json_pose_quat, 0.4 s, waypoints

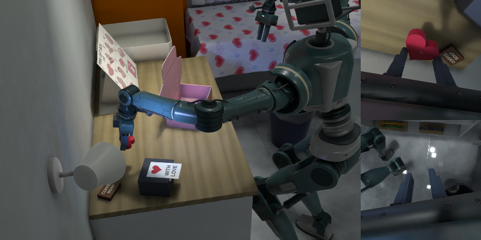R 424 -290 181, 2 33 -94, 91 -40 -12, 30. L 482 609 125, 18 19 -97, -75 66 -1, 49. Base. Camera -471 1342 1102, 53 -59 -60, -77 -63 -7
{"right": {"position": [0.424, -0.290, 0.181], "rotation": [0.133, -0.830, -0.533, -0.099], "gripper": 0.030}, "left": {"position": [0.482, 0.609, 0.125], "rotation": [0.122, -0.408, 0.903, 0.049], "gripper": 0.049}, "base": [0.000, 0.000, 0.000]}

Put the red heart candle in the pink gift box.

{"right": {"position": [0.424, -0.291, 0.181]}, "left": {"position": [0.411, 0.482, 0.125], "rotation": [0.111, -0.539, 0.833, 0.063], "gripper": 0.046}}
